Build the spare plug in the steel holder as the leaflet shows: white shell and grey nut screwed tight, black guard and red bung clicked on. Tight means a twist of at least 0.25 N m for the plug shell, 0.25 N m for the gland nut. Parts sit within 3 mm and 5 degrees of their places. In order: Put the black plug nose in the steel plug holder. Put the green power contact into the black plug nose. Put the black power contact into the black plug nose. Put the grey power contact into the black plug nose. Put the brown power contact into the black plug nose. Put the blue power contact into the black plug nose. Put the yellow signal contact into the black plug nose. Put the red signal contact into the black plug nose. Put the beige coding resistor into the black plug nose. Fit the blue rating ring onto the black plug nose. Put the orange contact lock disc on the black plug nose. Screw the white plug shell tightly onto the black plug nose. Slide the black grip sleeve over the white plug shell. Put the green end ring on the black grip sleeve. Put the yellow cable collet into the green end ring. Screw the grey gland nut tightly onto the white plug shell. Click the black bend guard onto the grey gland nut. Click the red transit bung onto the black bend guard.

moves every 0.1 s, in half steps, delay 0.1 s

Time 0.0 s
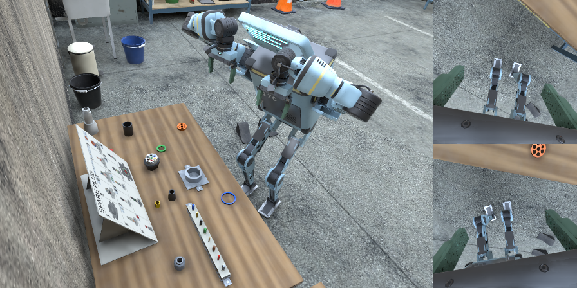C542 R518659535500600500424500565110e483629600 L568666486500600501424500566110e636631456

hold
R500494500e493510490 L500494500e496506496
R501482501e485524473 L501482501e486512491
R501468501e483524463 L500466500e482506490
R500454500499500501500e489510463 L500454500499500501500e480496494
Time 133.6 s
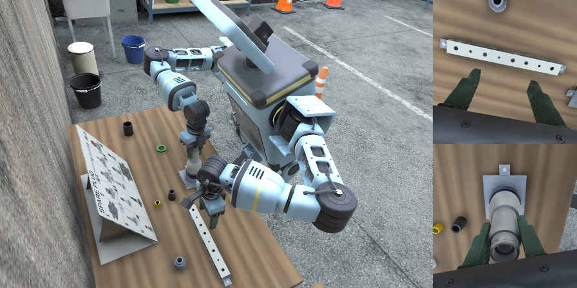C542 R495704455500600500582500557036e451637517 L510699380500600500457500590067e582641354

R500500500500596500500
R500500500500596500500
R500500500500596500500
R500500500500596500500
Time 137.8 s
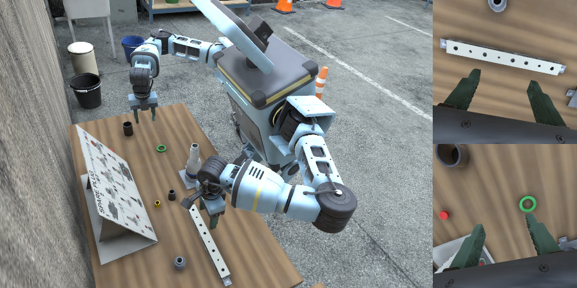C542 R437700501501600500592499538058e447641576 L510699380500600500457500590067e582641354

R426548559500432500500
R429550557502432501504
R432552555500434500500
R437552550500436500500
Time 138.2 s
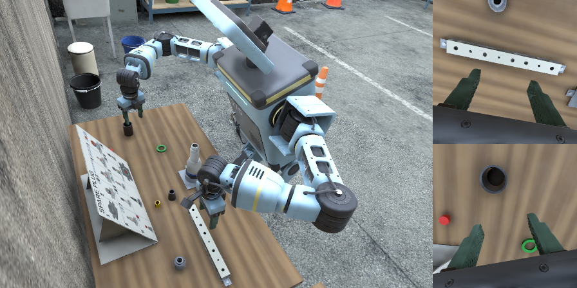C542 R421711514500600500562500579062e450646584 L510699380500600500457500590067e582641354

R455546536500450500500
R474534522500468500500
R488518508499484502500
hold
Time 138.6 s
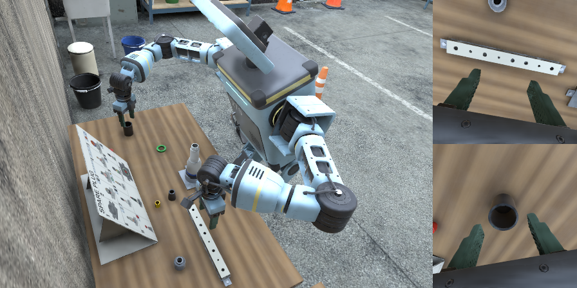C542 R412720521501600500534500594062e451651586 L510699380500600500457500590067e582641354

hold
R500508500e499496497
R500520500500500500497
R498530499
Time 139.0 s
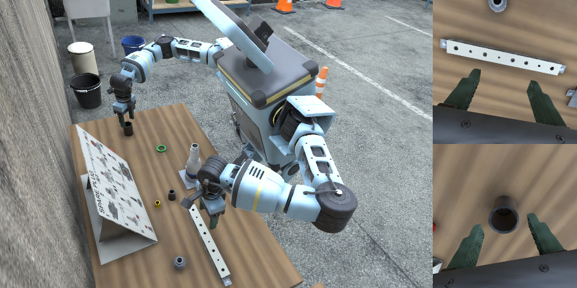C542 R412721521500600500533500594061e451650586 L510699380500600500457500590067e582641354

R498536499500500500497
R498532499
R500520500500500500497
R500510500
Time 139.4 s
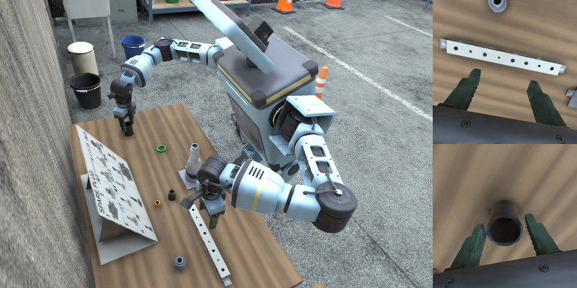C542 R411728520500600500533500594053e450653584 L510699380500600500457500590067e582641354

hold
hold
R500500500500500500497
hold
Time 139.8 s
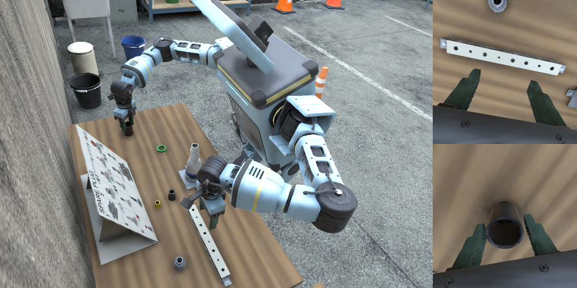C542 R411729520500600500533500594050e450654584 L510699380500600500457500590067e582641354

R500500500500500500497
hold
R500500500500500500497
hold
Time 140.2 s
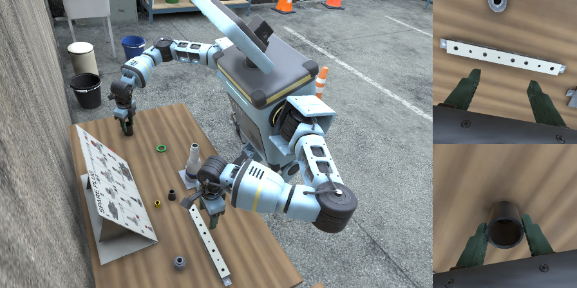C542 R411729520500600500533500594044e450654584 L510699380500600500457500590067e582641354

R500500500500500500497
hold
R500500500500500500497
R500500500500500500497
R500500500500500500497
R500500500500500500497
R500500500500500500497
R500498500500500500497
R500488500500500500497
R503472499500498500497
R516448487500492500497
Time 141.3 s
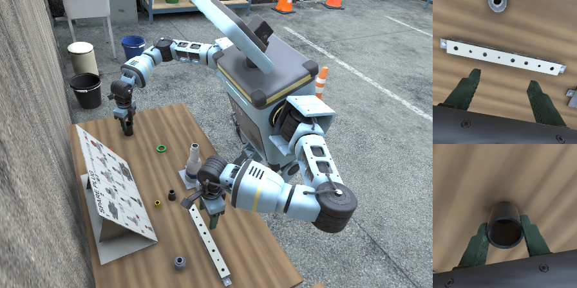C542 R411728520500600500533500594043e450653584 L510699380500600500457500590067e582641354

R532428474500486500497
R549422459500482500497
R562430450500480500497e493468486
R568438444500480500497
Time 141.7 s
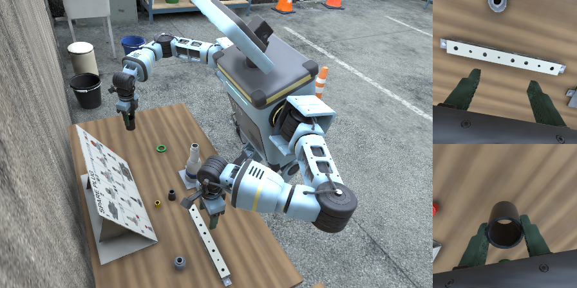C542 R418714515500600500524500597043e450648585 L510699380500600500457500590067e582641354

R573444443501480498497
R573448443501480498500
R576450440501480498497
R577452439500480500497
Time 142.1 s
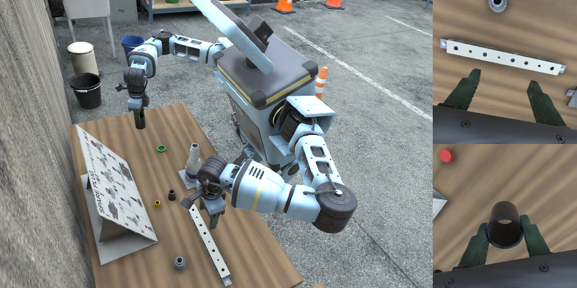C542 R434701503500600500509500600043e448643579 L510699380500600500457500590067e582641354

R577456438498480499497e488470443
R579458439498480499497
R579460439500480500497
R580462437501480498497
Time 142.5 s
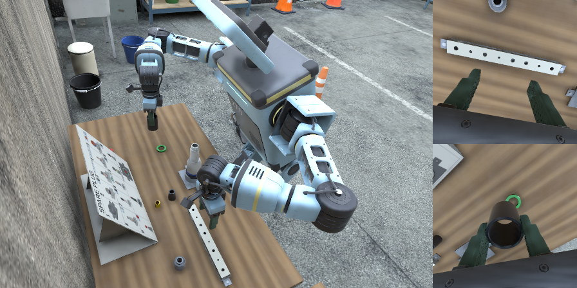C542 R451691490499600500494500600043e445637567 L510699380500600500457500590067e582640354

R580462436501482498497
R580464436500482500497
R582468436498480499497e508470417
R582470436498480499497
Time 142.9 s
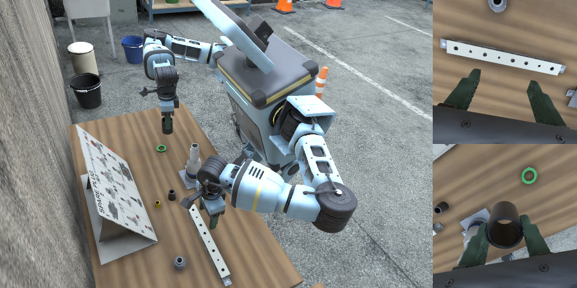C542 R469683476500600501479499598043e444632549 L510699380500600500457500590067e582640354

R580472436500480500497
R582478436500480500497
R579486439498482499497
R559500455499486497497
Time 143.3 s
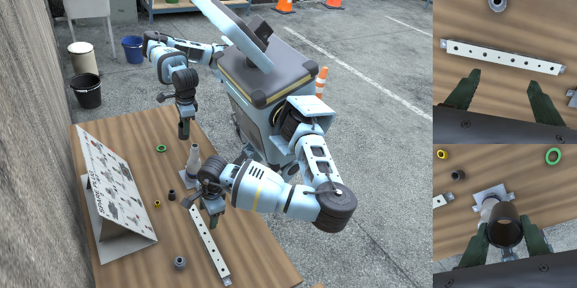C542 R487677462499600500464499593043e449626529 L510699380500600500457500590067e582641354

R535510471501490498497
R516510487500494500497
R503504497498498499497
R499500502498500499497
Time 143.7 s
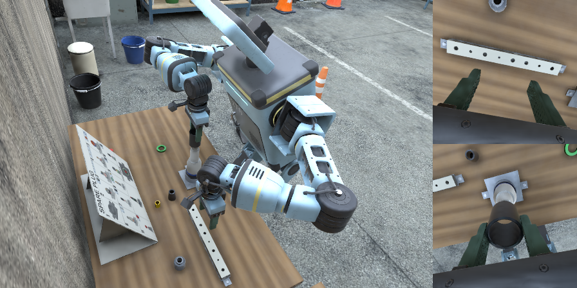C542 R496678455500600501457499590043e452627518 L510699380500600500457500590067e582641354

R499500502500500500497
R500502500500500500497
R501512503500500500497
R500522504500500500497
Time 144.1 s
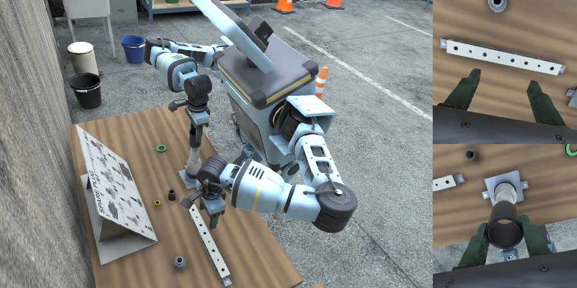C542 R496679455500600500457500590043e452627519 L510699380500600500457500590067e582641354

R500528504500500500497
R501528503500500500497e498510499
R500524500500500500497e501504498
R501522498500500500497
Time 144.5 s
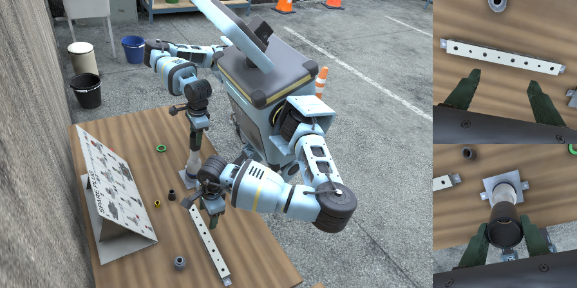C542 R496684456500600500457500590043e451630519 L510699380500600500457500590067e582641354

R500532500500500500497
R499546502500500500497
R500550500500500500497
R500546500
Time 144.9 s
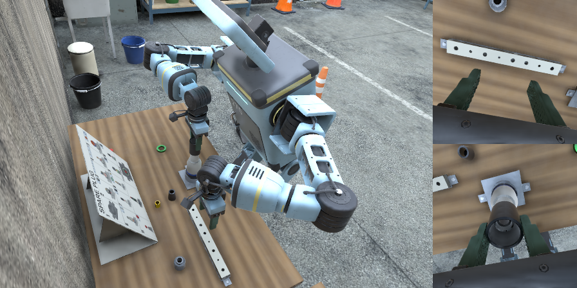C542 R496691456500600500457500590043e451633519 L510699380500600500457500590067e582640354

R500538500
R500526500500500500497
R500514500500500500497
R500502500500500500497
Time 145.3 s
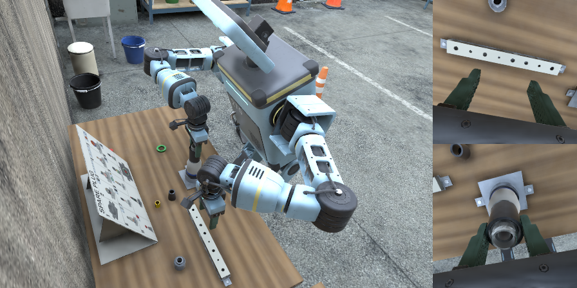C542 R496700456500600500457500590043e451638518 L510699380500600500457500590067e582640354

hold
R500500500
R500500500500500500508
hold
hold
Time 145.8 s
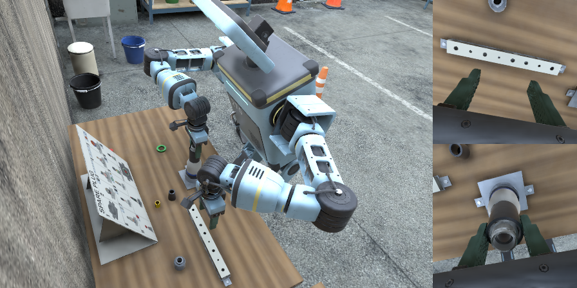C542 R496700456500600500457500590050e451638518 L510699380500600500457500590067e582640354

hold
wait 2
R500488500
R500472500
R500448500
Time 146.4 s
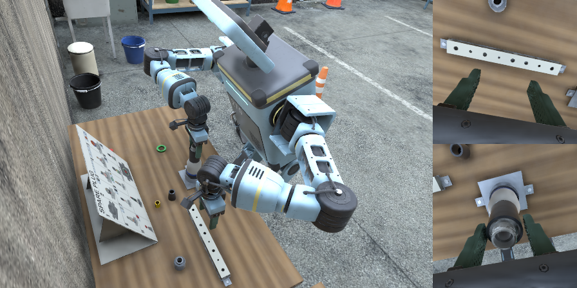C542 R496698456500600500457500590051e451638518 L510699380500600500457500590067e582640354

R497432501
R483434515
R468452530500500500503
R450490549
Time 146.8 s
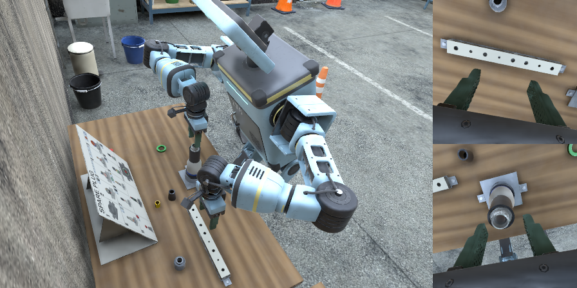C542 R494685458500600500457500590053e450631520 L510699380500600500457500590067e582640354

R436528562e473514582
R432552565
R438560561500500500503
R442566558
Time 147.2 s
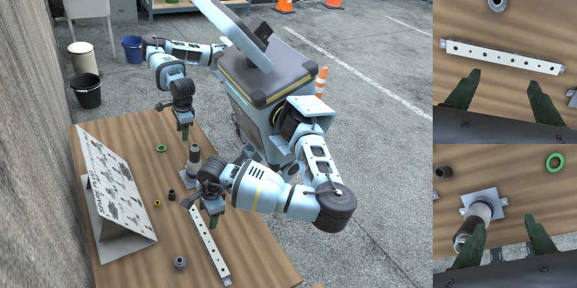C542 R480692471500600500457500590057e445634537 L510699380500600500457500590067e582641354

R442570556
R443574555
R446576553502500501504
R449576551e504532560
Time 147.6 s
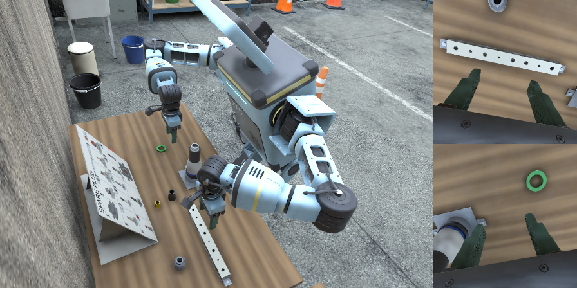C542 R468707483501600500457500590061e443643554 L510699380500600500457500590067e582641354

R450578549e507530552
R453582546
R460582540
R472566525
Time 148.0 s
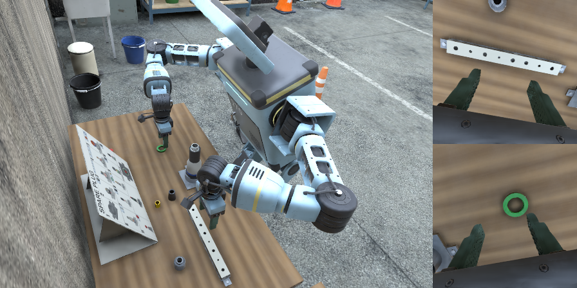C542 R457725493500600501457500590061e445651566 L510699380500600500457500590067e582641354

R487544512499500502503
R496522505
hold
hold
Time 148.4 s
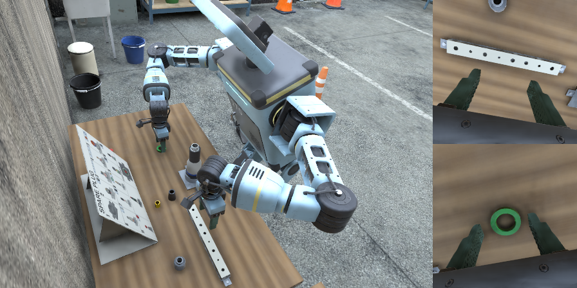C542 R454733496500600500457500590064e446656569 L510699380500600500457500590067e582641354

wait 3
R502508501500500500497
R504518502
R504522502500500500497
R502518501
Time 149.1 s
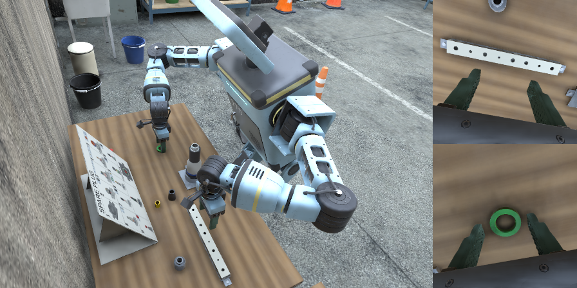C542 R455735496500600500457500590061e446657569 L510699380500600500457500590067e582641354

R500510500500500500497
hold
R500500500500500500497
hold
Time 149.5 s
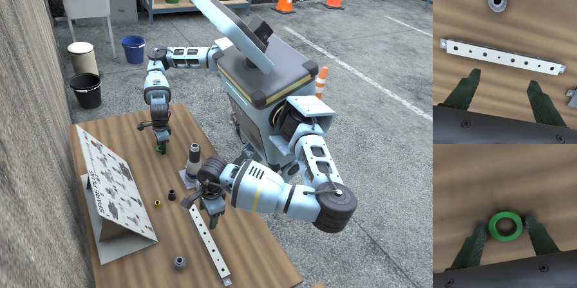C542 R455737496500600500457500590056e446659569 L510699380500600500457500590067e582641354

R500500500500500500497
hold
R500500500500500500497
hold
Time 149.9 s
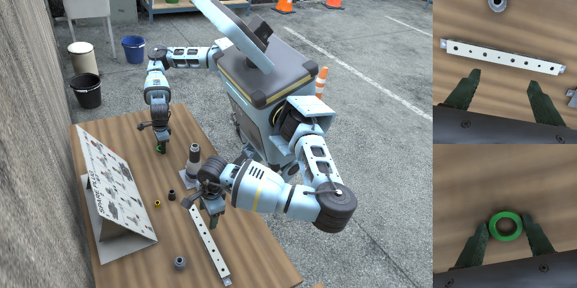C542 R455737496500600500457500590050e446659569 L510699380500600500457500590067e582641354

R500500500500500500497
hold
R500500500500500500497
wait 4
R500488500
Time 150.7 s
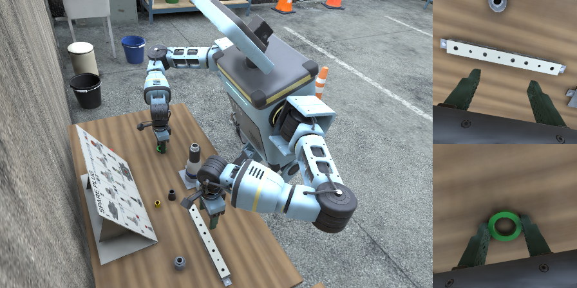C542 R455737496500600500457500590044e446659569 L510699380500600500457500590067e582641354

R500472500
R505444493
R514422486e494458493
R526410474e492452477
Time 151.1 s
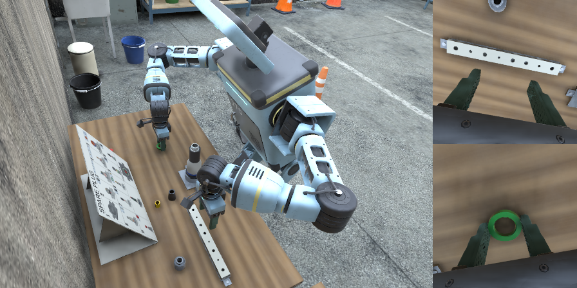C542 R455731496500600500457500590044e446656569 L510699380500600500457500590067e582641354

R534412464e492458467
R542418456e492462451
R548422451e492462445
R552428446e495464433
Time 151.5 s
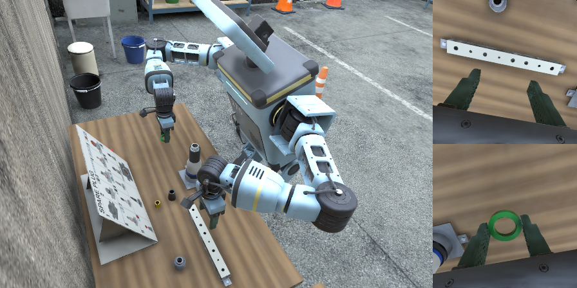C542 R462712489499600500457500590044e444646563 L510699380500600500457500590067e582640354

R555432445e498462430
R558438442e502466425
R560440438e508462421
R562448437
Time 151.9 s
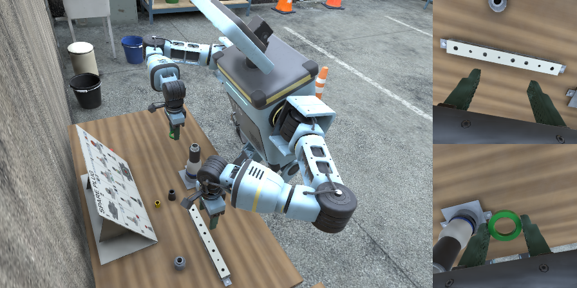C542 R474697477499600500457499590044e444638547 L510699380500600500457500590067e582641354

R563452435
R566460434
R562472437498502499500
R547494454
